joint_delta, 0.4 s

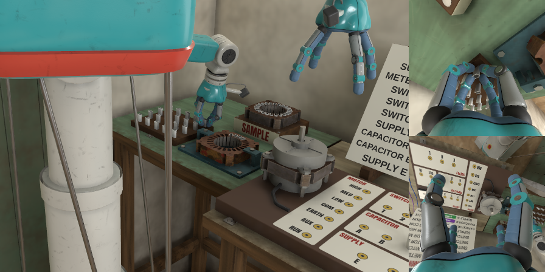R joints 82 22 -80 88 84 -82 -8, 419 -6 322, 0 0 -100, 0 100 0, 126, tips 0 -73 123, 72 0 123, 0 72 123, -72 0 123. L joints 12 20 12 64 5 -83 106, 365 512 35, -9 18 -98, 49 -85 -20, 15, tips 0 14 124, 15 0 123, 0 -15 123, -15 0 124. Torso joints 680. Base. Camera -24 -689 534, 28 87 -40, 96 -28 6

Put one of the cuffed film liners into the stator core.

L501500500499500501500485t500498500i491500500m500502500r509500500 B500500500
